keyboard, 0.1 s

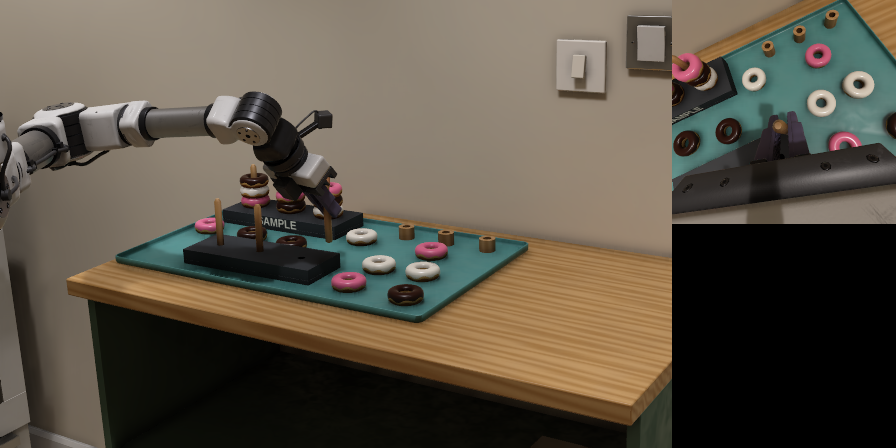R -36 514 1765, 46 78 43, 69 0 -73, 11. Camera 624, -1 29 96, 100 5 0

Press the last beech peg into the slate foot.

> a12 f2 s2 q1 x11
